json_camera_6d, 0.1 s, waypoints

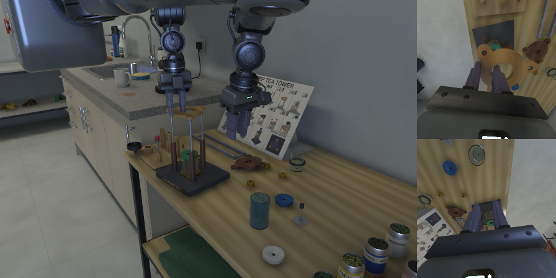R 73 -18 842, -8 86 50, -79 25 -56, 28. L -100 -91 1018, 2 93 37, 94 -14 30, 28. Base. Camera 1312, -2 -93 -38
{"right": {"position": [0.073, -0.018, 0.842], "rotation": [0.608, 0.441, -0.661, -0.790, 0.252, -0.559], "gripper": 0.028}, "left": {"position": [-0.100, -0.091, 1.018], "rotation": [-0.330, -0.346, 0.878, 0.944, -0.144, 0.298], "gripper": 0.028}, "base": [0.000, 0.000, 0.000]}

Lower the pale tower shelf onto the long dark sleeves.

{"right": {"position": [0.074, -0.018, 0.841], "rotation": [0.614, 0.448, -0.650, -0.784, 0.251, -0.568], "gripper": 0.028}, "left": {"position": [-0.101, -0.088, 1.019], "rotation": [-0.330, -0.347, 0.878, 0.944, -0.144, 0.298], "gripper": 0.022}, "base": [0.001, 0.000, 0.000]}
